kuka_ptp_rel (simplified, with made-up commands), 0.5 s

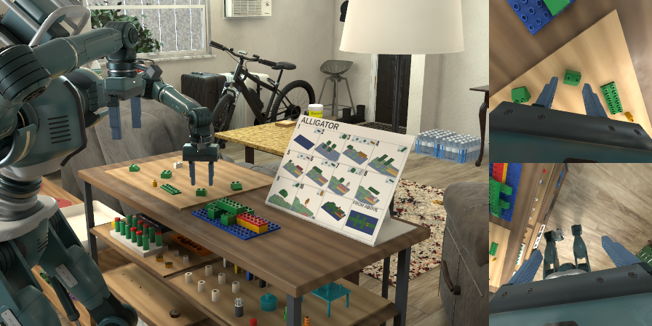R joints 124 39 -89 115 -56 98 -101, 331 -120 327, 0 0 -100, 0 -100 0, 110. L joints 92 75 -107 116 -96 77 -44, 379 344 54, 0 1 -100, -100 -7 0, 46. Torso joints 384. Base. Camera 825 -1292 590, -18 95 -27, 98 18 -1

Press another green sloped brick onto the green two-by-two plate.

L: PTP_REL {A1 -2.87, A2 -0.79, A3 -1.11, A4 -0.51, A5 -2.38, A6 -3.15, A7 0.94}
L: GRIP(37.5)
